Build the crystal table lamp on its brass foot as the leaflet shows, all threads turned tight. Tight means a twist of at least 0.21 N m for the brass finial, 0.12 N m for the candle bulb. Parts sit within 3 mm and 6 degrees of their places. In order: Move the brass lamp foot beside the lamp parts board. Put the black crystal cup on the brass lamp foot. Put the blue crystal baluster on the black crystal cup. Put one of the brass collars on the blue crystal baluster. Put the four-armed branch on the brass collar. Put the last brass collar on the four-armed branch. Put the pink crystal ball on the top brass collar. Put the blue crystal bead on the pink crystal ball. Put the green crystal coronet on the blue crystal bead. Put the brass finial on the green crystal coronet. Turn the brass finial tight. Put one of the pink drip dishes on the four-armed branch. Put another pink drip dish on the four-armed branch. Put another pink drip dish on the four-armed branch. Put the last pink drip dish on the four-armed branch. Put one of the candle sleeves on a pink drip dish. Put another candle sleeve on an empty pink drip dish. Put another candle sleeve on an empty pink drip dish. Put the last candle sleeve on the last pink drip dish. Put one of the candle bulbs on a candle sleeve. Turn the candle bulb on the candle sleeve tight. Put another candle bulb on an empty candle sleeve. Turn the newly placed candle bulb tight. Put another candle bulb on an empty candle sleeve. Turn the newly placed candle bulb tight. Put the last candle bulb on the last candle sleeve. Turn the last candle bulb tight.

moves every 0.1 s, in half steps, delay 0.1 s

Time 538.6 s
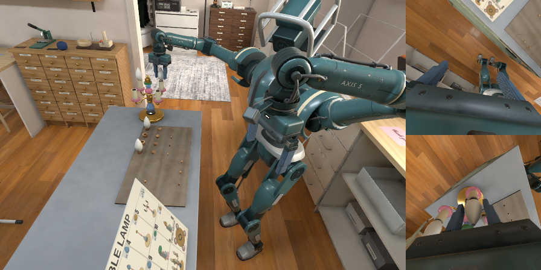C538 R450636547500600500599500484042e515601580 L542593352499600500460499592110e617551353

R500500500500386500500
R500500500500386500500
R500500500501386502500e501494502
R500500500501384502500
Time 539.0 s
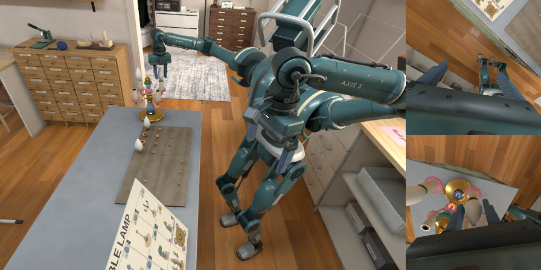C538 R450636547500600500578500562042e514601580 L542593352499600500460499592110e617551353

R500500500500386500500
R500500500500386500500
R500500500500386500500
R500500500500386500500
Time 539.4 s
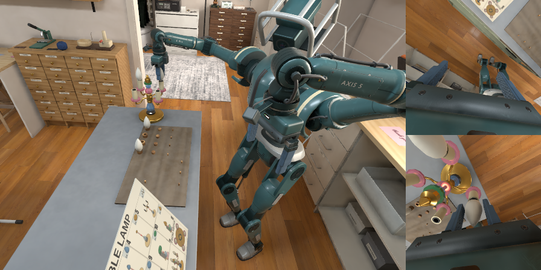C538 R450636547500600500508500600042e514601580 L542593352499600500460499592110e617551353

R500500500500386500500
R500500500500386500500
R500500500500386500500
R500500500498386501500
